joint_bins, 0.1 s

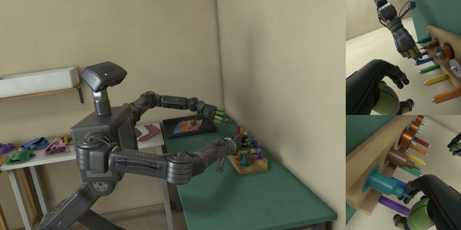R joints 80 8 -96 74 -4 -21 9, 648 149 98, 96 14 -24, -15 99 0, 29, tips 14 25 124, 23 69 126, 6 69 125, -10 40 66, -21 39 59. L joints 69 88 -74 109 -30 19 41, 531 343 176, 94 -1 -34, -2 100 -9, 29, tips 15 -25 125, 24 -69 126, 7 -69 125, -10 -40 66, -21 -39 60. Torso joints 277. Base. Camera 521 -1097 663, -18 94 -29, 98 15 -12

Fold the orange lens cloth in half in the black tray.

129 129 128 131 129 126 128 77 128 128 128 128 128 128 128 128 128 128 128 128 128 128 128 128 128 128 128 128 128 128 77 128 128 128 128 128 128 128 128 128 128 128 128 128 128 128 128 128 128 128
